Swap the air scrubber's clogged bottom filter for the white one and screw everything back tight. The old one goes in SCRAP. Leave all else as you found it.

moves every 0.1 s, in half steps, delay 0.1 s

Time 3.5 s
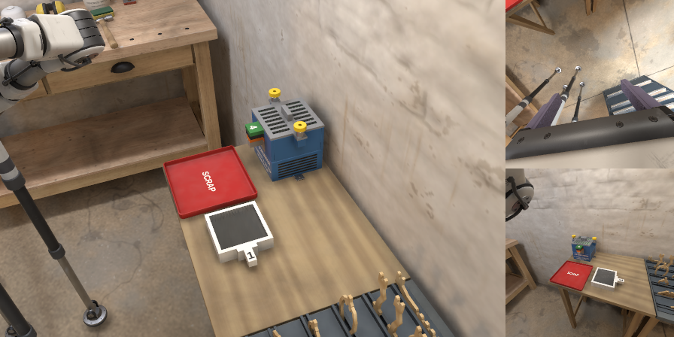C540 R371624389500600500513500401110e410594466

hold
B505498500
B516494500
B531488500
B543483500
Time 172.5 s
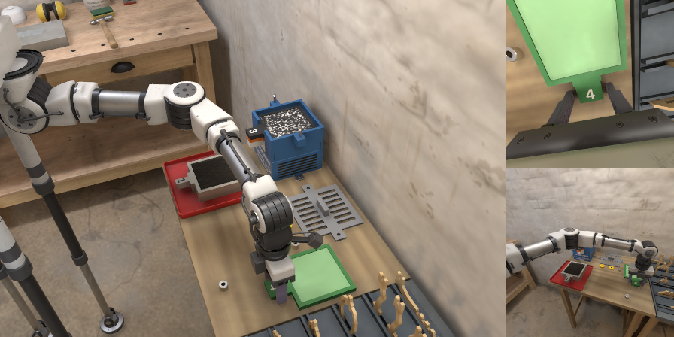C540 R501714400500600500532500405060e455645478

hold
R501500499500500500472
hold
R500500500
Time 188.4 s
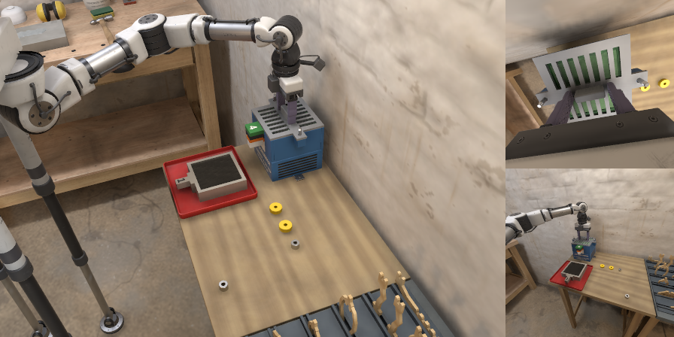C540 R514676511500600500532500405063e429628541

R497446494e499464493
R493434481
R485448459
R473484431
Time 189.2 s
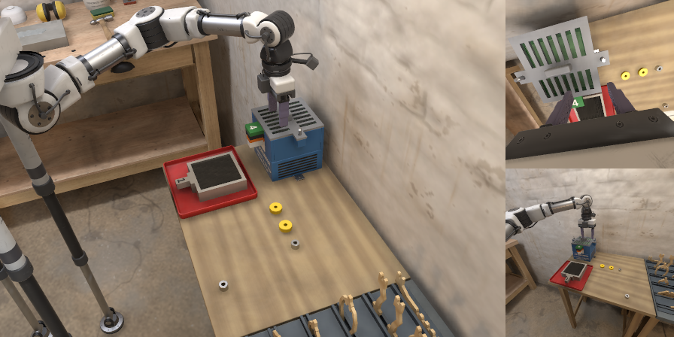C540 R506670490500600501532500405056e431624538

R464544404
R464542404
R463540403
R464538402e528514468
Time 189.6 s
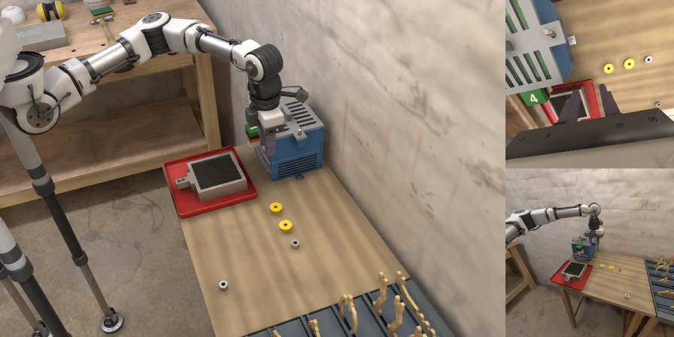C540 R498679470500600501533501405035e436628533

R464536402e531510460
R463538403e531512457
R461538402e534516448
R464536402e532514447
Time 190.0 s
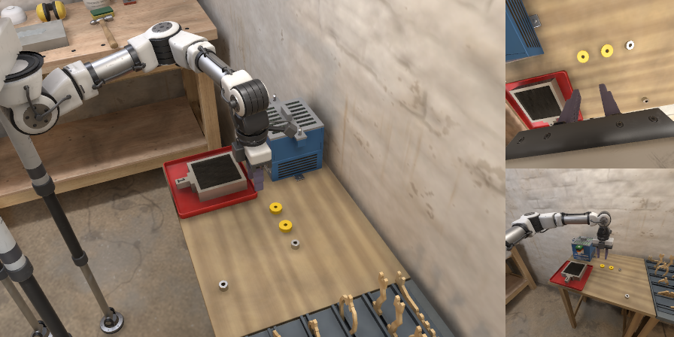C540 R490687449500600500533500405035e443630524

R464536402e532516441
R463536403e531516437
R461538402e530520433
R463538403e527518430
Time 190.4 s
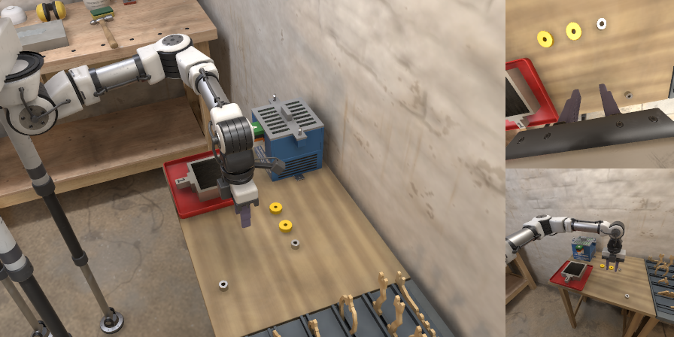C540 R482695428500600500533500405035e450634510

R464538404
R464540407
R471540423
R481536449
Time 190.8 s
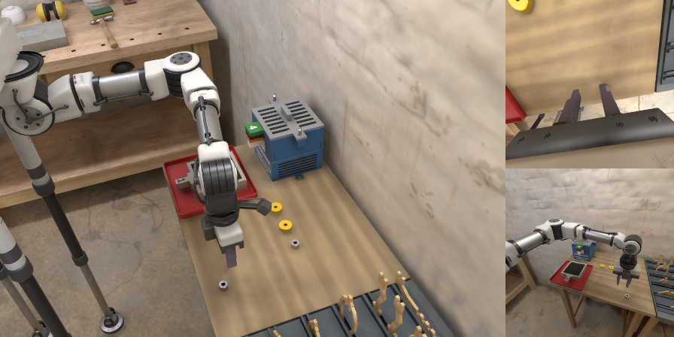C540 R474703408500600500532500405035e454639494

R491528473
R496516490
R499508499e500500500
R500504500e500492503
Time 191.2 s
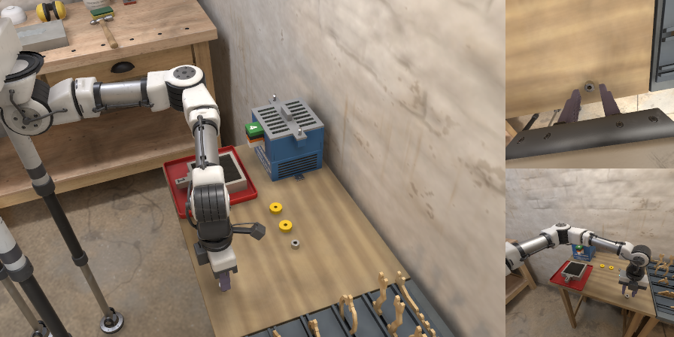C540 R473708403500600500533500405035e455641491

Re500496497
hold
hold
hold
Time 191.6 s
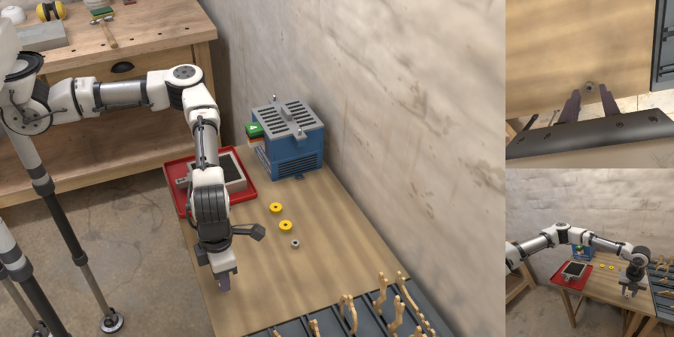C540 R473709403500600500532500405035e455640491

R499520501
R499536501
R500530500
R501514499
